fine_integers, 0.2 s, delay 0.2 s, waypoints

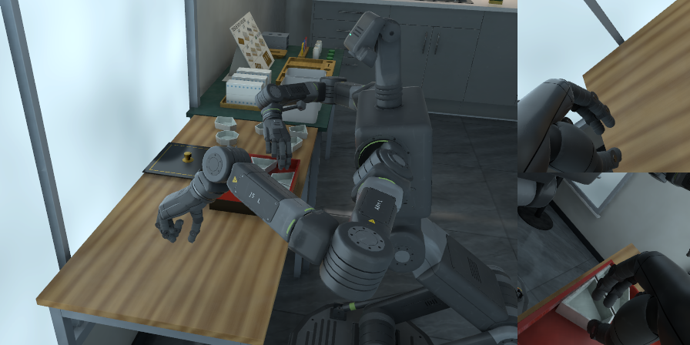R 330 -126 99, -10 28 -95, -39 87 30, 21, tips 15 29 124, 24 65 125, 6 65 125, -10 41 61, -22 40 56. L 466 373 166, 0 0 -100, -100 0 0, 23, tips 16 -28 125, 24 -66 125, 6 -66 125, -10 -41 66, -21 -39 59. Base. Camera 146 1173 797, 17 -86 -49, -98 -21 2
32991,-12619,9886,6298,-30032,-4685,2092,1468,2891,12428,2440,6458,12529,570,6509,12502,-973,4107,6107,-2162,3968,5555,46602,37323,16571,22175,-22234,55,2297,1556,-2768,12464,2384,-6579,12535,634,-6552,12550,-974,-4074,6621,-2094,-3944,5921,0,0,0

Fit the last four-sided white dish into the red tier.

33146,-20514,11939,4683,-30700,-3453,2175,1478,2833,12430,2343,6494,12527,670,6533,12503,-973,4074,6423,-2167,3952,5832,46610,37314,16569,22181,-22240,46,2266,1554,-2777,12464,2379,-6562,12531,612,-6498,12544,-978,-4091,6582,-2145,-3942,5854,2,43,2
